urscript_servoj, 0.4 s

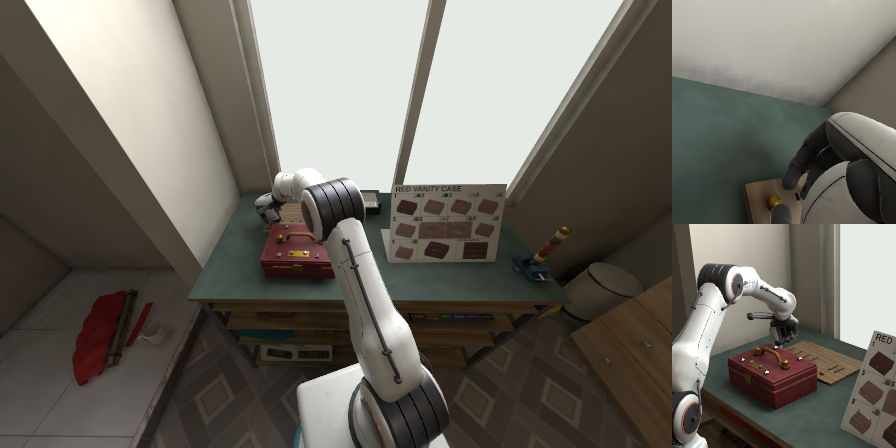R joints -8 44 76 24 32 -56, 813 188 27, 3 2 -100, 85 52 3, 7, tips 24 46 154, 25 88 156, 9 61 105, -14 57 94, -30 55 84. Torso joints 496. Base. Camera 22 132 708, 70 -22 -68, -30 -95 0
servoj([-0.1461, 0.7666, 1.3214, 0.4228, 0.5590, -0.9751])
rq_move(241)
set_thumb([0.024, 0.046, 0.154])
set_index([0.025, 0.088, 0.156])
set_middle([0.009, 0.061, 0.105])
set_ring([-0.014, 0.057, 0.094])
set_little([-0.030, 0.055, 0.084])
set_torso([0.496])
set_base([0.000, 0.000, 0.0000])

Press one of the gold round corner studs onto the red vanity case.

servoj([-0.1469, 0.7814, 1.3240, 0.4449, 0.5414, -0.9903])
set_thumb([0.025, 0.046, 0.154])
set_middle([0.009, 0.062, 0.105])
set_little([-0.030, 0.056, 0.084])
